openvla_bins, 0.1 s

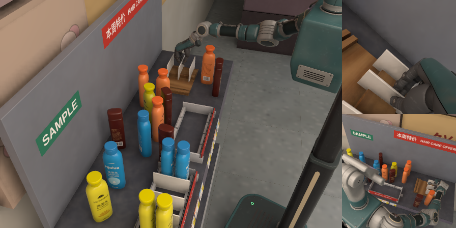R 58 -278 1696, -1 75 66, -98 -13 12, 1, tips 15 38 125, 21 54 126, 4 54 125, -12 51 122, -28 52 110. Base. Camera 975, 1 -76 -65

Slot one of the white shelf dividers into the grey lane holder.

128 128 128 128 128 128 0 129 131 126 127 126 127 128 127 127 128 126 127 128 128 128 128 128 128
